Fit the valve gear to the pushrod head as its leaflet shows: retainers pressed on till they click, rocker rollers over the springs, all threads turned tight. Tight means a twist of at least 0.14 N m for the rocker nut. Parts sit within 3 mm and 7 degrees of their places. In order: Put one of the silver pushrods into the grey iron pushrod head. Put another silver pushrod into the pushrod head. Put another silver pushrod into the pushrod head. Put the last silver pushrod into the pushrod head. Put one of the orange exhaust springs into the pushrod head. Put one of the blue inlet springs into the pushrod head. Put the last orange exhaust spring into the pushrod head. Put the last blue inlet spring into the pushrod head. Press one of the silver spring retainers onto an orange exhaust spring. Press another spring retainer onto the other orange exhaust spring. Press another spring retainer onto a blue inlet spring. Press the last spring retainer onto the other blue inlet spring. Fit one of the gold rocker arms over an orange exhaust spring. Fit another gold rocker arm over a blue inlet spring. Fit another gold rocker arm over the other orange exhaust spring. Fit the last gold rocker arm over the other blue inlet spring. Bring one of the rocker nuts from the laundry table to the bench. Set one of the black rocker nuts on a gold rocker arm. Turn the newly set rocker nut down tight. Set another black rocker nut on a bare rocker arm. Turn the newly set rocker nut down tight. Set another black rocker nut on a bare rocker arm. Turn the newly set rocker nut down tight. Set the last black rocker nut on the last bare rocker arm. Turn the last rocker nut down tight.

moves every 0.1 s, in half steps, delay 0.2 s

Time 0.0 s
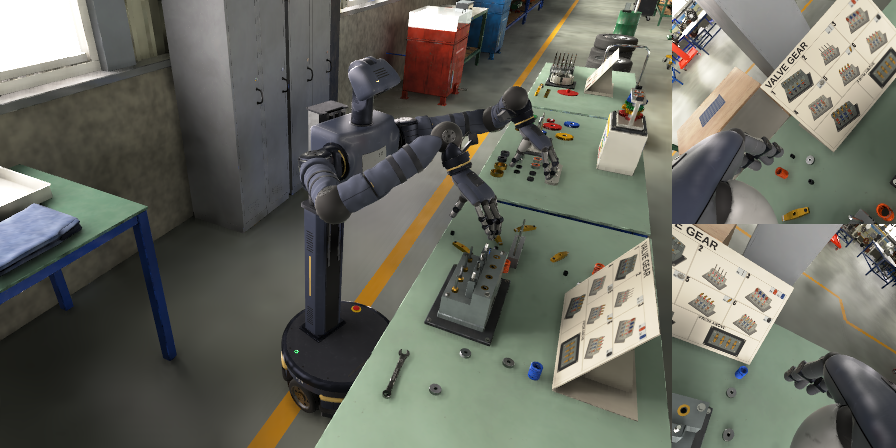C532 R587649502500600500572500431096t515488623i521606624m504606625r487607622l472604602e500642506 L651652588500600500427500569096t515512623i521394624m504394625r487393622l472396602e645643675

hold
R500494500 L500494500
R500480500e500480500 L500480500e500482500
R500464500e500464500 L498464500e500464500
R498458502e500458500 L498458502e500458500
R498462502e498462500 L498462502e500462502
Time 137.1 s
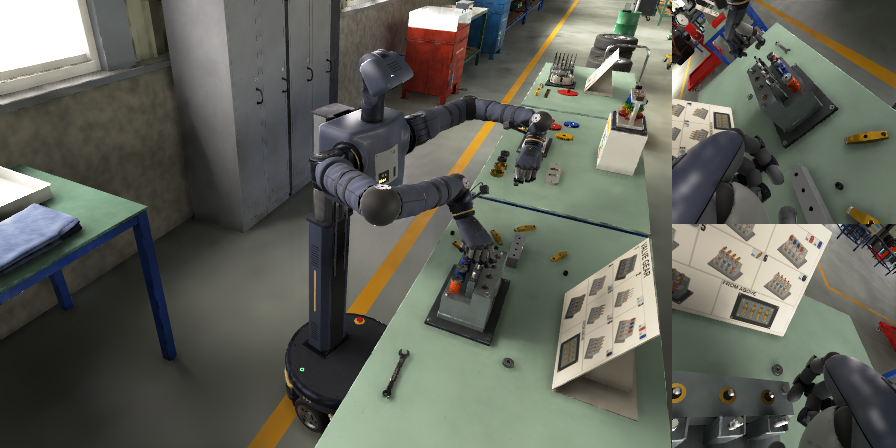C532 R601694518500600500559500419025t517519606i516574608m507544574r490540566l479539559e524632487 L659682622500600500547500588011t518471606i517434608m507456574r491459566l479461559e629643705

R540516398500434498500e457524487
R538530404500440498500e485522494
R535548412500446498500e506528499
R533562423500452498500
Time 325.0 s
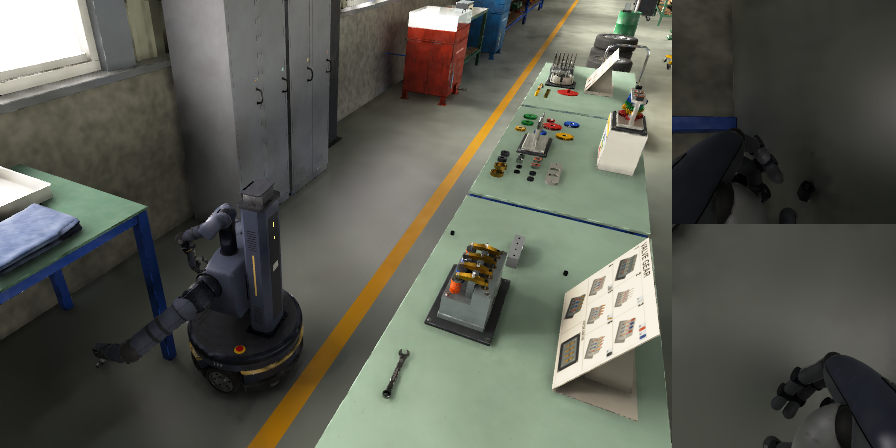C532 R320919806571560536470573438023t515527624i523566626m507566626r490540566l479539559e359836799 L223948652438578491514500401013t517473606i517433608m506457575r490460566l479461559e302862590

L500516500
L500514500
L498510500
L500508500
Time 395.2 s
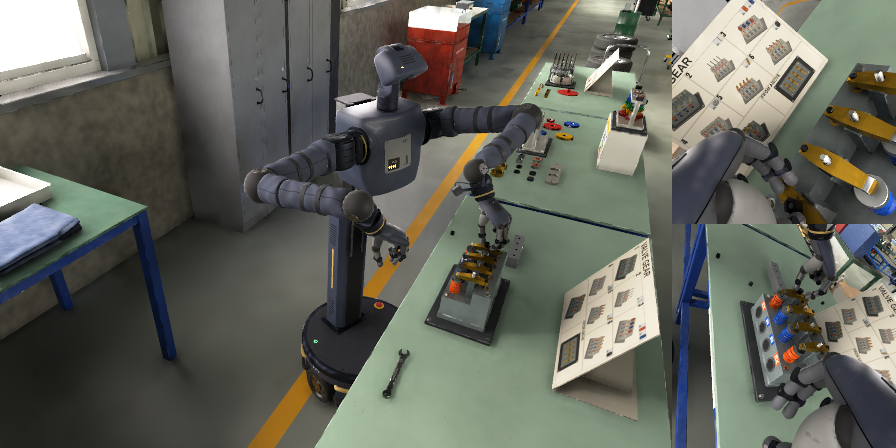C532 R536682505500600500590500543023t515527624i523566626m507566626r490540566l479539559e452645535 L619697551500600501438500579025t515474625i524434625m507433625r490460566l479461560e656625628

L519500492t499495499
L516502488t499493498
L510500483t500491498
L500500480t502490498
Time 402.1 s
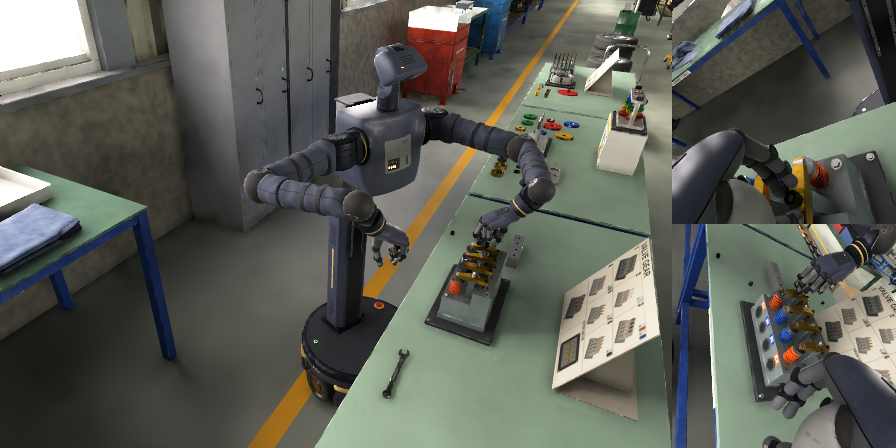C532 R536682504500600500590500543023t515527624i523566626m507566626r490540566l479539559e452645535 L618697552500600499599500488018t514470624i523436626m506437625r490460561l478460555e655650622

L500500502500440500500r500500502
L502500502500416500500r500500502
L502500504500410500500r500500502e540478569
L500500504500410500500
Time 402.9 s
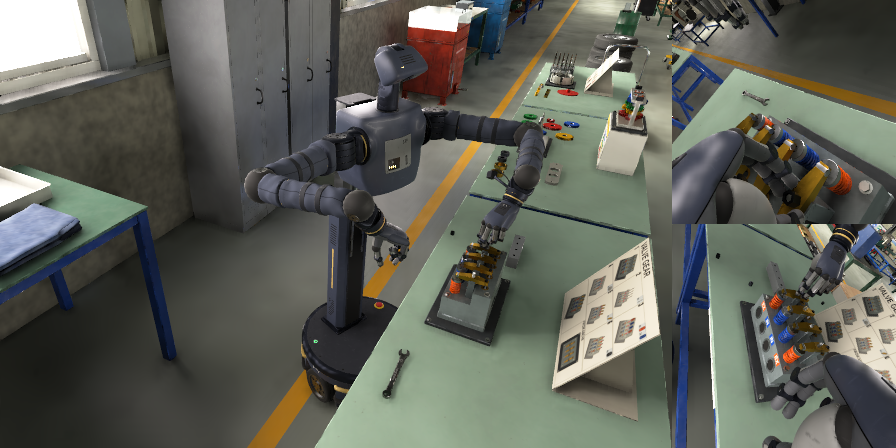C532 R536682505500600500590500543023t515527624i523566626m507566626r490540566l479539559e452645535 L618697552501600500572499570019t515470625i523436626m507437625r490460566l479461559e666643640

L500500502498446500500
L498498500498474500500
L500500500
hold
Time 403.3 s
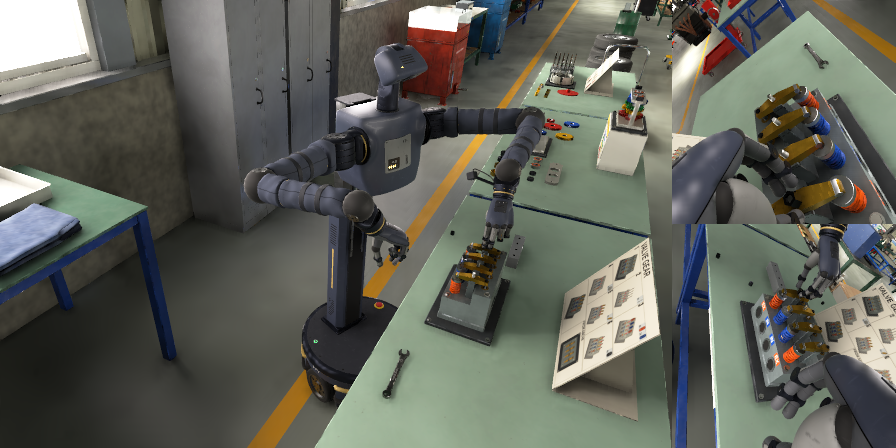C532 R536682505500600500590500543023t515527624i523566626m507566626r490540566l479539559e452645535 L618697552500600500529500596019t515470625i523436626m507437625r490460566l479461559e665632643

hold
hold
Lt500495500i500506500m500504501
Lt500494500
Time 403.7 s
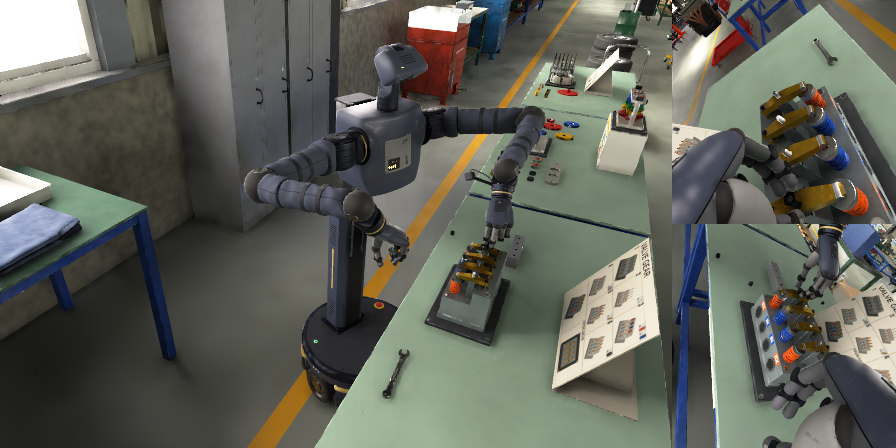C532 R536682504500600500590500543023t515527624i523566626m507566626r490540566l479539559e452645535 L618697552500600499526500596019t515470625i523436626m507437625r490460566l479461559e665632643

Lt500494500i500507500m500505500
Lt500494499i500507499m500506499
Lt500499499m500506499
Lt500498499i500503499m500501500
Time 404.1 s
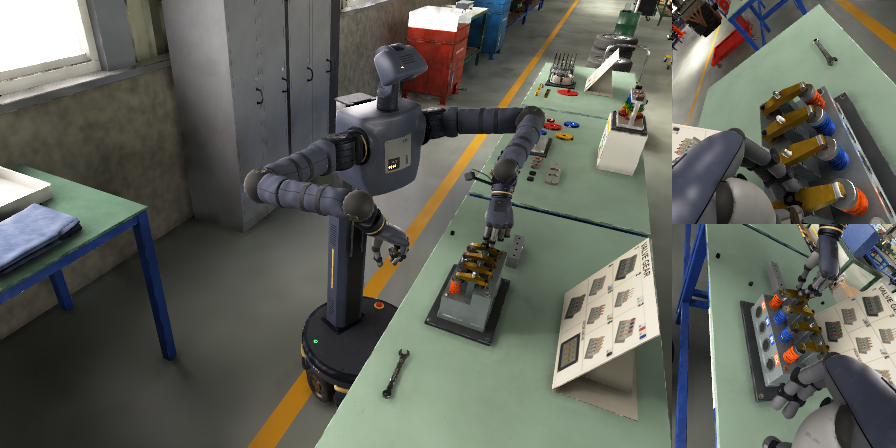C532 R536682505500600500590500543023t515527624i523566626m507566626r490540566l479539559e452645535 L618697552500600500526500596009t515466625i524442626m507441626r490460566l479461559e665632643

Lt500491497i499505498m499503498r500500499l500500499
Lt501483495i498507497m499505497r500500497l500500497
L500500502500506500500t502479493i498509497m499507496l501500497
L500500500500530500500r500500497
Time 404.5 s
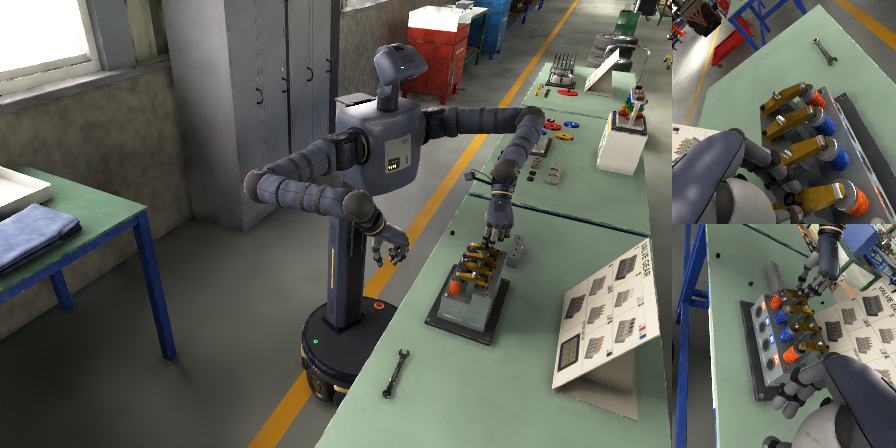C532 R536682504500600500590500543023t515527624i523566626m507566626r490540566l479539559e452645535 L618697552500600500526500596007t515466625i524444626m506443625r490460565l479461559e665632643

L500500498502554500500t502482494r500500497l501499497e506544499
L500500498500568500500t501484494e505572491
L500500498500574500500t501482494i497511496r500500497
L500500500500576500500i497512495m500504498r500500497l500500498
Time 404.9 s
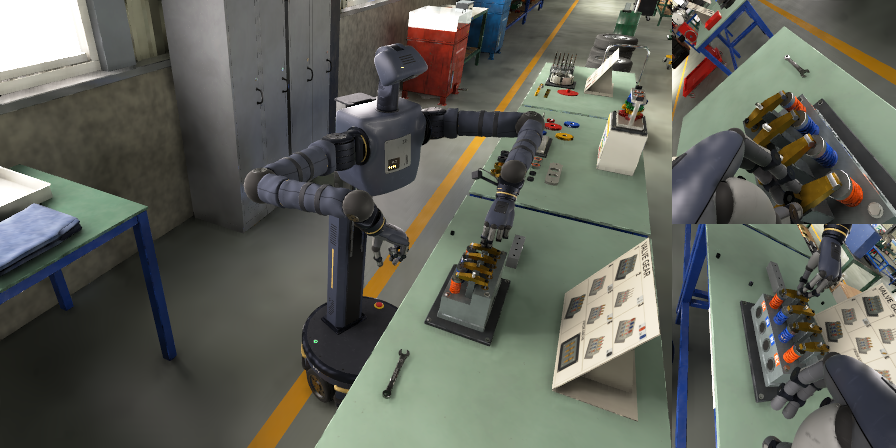C532 R536682505500600500590500543023t515527624i523566626m507566626r490540566l479539559e452645535 L618697552501600500552499585005t516464624i524443626m506445624r490460562l479460555e666637643

L500500498500578500500t501485494m500502499l500500498
L498500498500578500500t500484494i497513495m500503499r500499498l500500498
L498500498500576500500t498485494r500499498l500499498e469512442
L498498498500576500500t496485494m500501500
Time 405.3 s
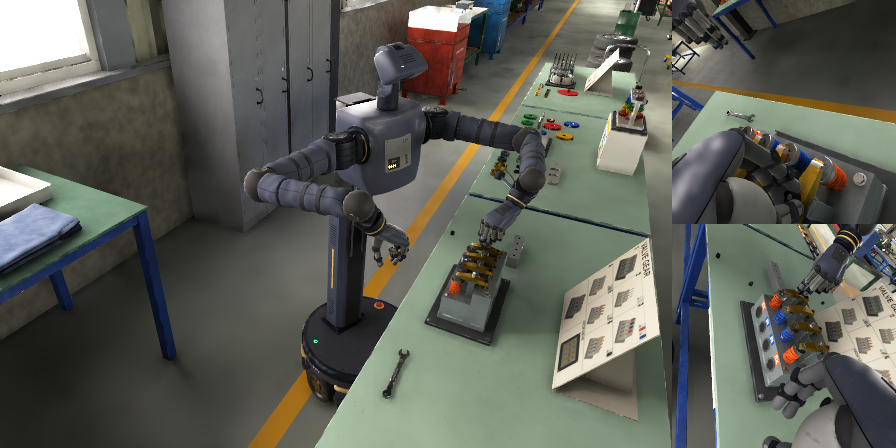C532 R536682505500600500590500543023t515527624i523566626m507566626r490540566l479539559e452644535 L618697552500600500591500542002t518462624i524442626m506447623r490460558l479460553e664648636

L498498498500576498500i498513495m501499500r499499499
L496498498500576498500e452490434
L496498500500574498500t493485495i498514495m501498501r499498499l500499500
L498498500500552498500t491485495m501497502e463486457
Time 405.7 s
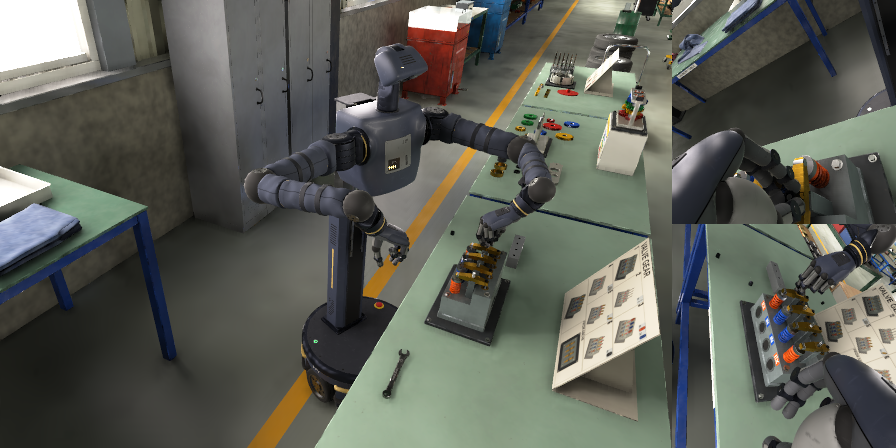C532 R536682504500600500590500543023t515527624i523566626m507566626r490540566l479539559e452645535 L618697552499600500599501486001t521461624i524442626m506449623r490459557l479459551e656651623

Lt488486494i496515494m501495502
hold
Lt494486494i496511496m500500499
Lt496487496i497510497
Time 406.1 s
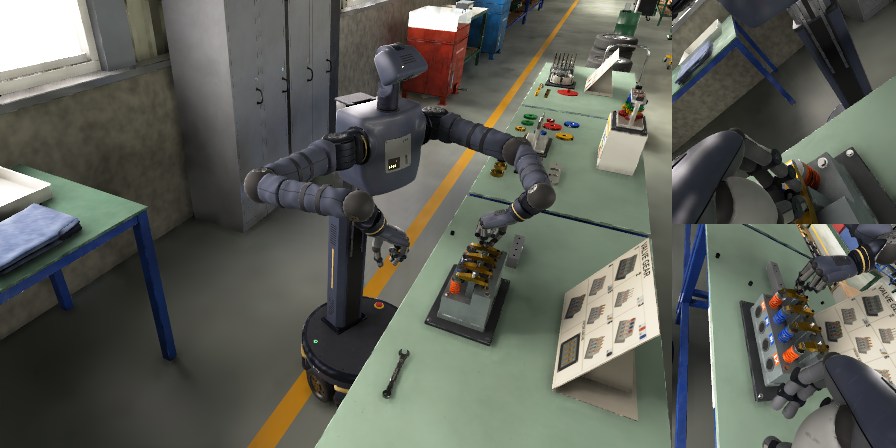C532 R536682504500600500590500543023t515527624i523566626m507566626r490540566l479539559e452644535 L618697551499600500591501458000t523461624i526442626m506450622r490458556l478458551e649649614

Lt504494498i499505498
Lt506500500i500501500m500499501
Lt505501499i500499499m500497501
Lt504502500i500497500m500495502
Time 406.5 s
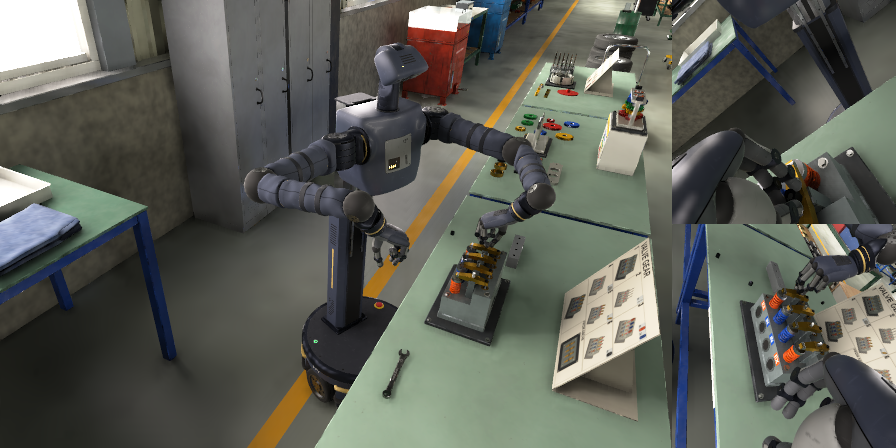C532 R536682504500600500590500543023t515527624i523566626m507566626r490540566l479539559e452645535 L618697551499600500590501457001t518462624i526441627m505451621r490457556l478458551e649649614

Lt503502499i500496499m500494501
Lt499507500i499492500m500486503r500500503l501502502
Lt495508500i499495500m501485503r500501504l500501503
Lt494506500i498498499m501490502r500502507l501502506
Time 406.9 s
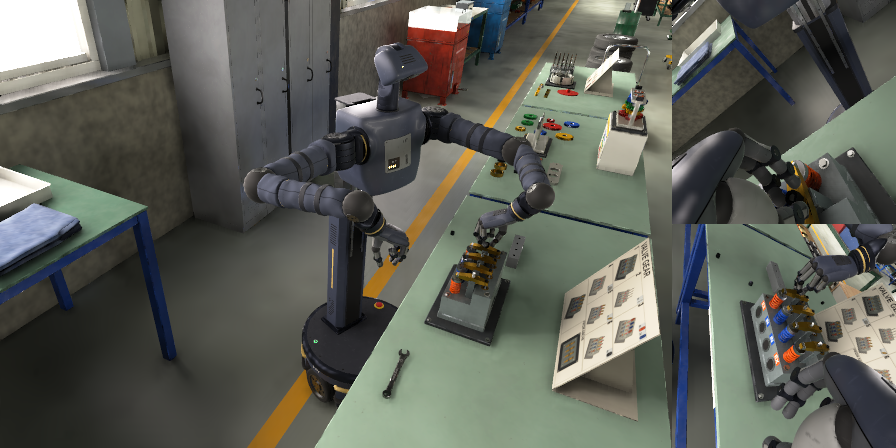C532 R536682504500600500590500543023t515527624i523566626m507566626r490540566l479539559e452645535 L617697552499600500590501457009t522466624i526437626m505446622r490457556l478458551e649649614

Lt495502500i499501499
Lr500499503l500500503
Lr500500502l500500502
Lr500500502l500500502
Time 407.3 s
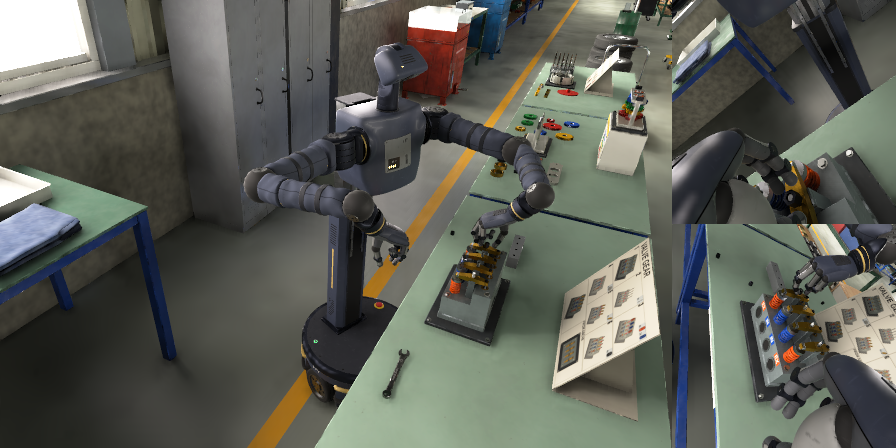C532 R536682504500600500590500543023t515527624i523566626m507566626r490540566l479539559e452645535 L618697552500600500590500457023t516472624i524434625m506434625r490459563l479461557e649649614

L500496502
L500492502
L500490500r500501501
L500488500
L500490500
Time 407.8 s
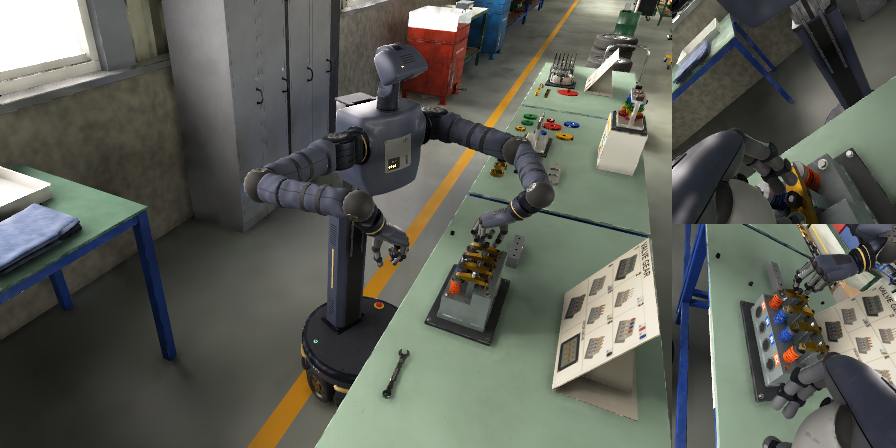C532 R536682504500600500590500543023t515527624i523566626m507566626r490540566l479539559e452645535 L618696552500600500591500457023t516472624i524434625m506434625r490459565l478460559e649648614

hold
hold
L500502500500464500500t499498500i500502500m500502500
L500504502500424500500t500495499i499502500e553502563
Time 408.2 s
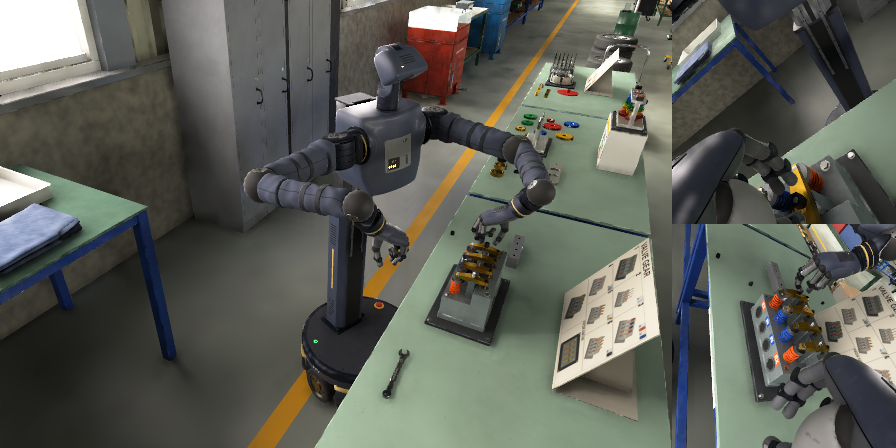C532 R536682504500600500590500543023t515527624i523566626m507566626r490540566l479539559e452645535 L618695552500600500591500458023t516472624i524434625m506434625r490460566l478460559e649647614

L503506504498412500500t500499500i500501500
L503506504498410500500t501494498i499503499m500502499r500500499
L500506502498410502500t500502500i501500500m500500501r500499500e545490576
L498506502500410502500t500502501i500500501
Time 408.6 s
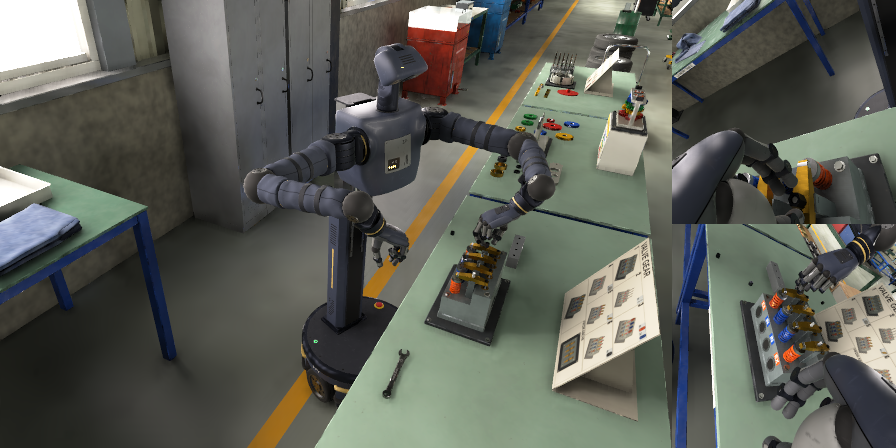C532 R536682504500600500590500543023t515527624i523566626m507566626r490540566l479539559e452645535 L618696552501600500600499501018t515469624i523436625m506436625r490460566l478460559e657648625

L500504502500412502500i500499501m500499501r500500501e527460562
L500504502498414500500
L500500502498422500500e505434529
L498498502498432502500
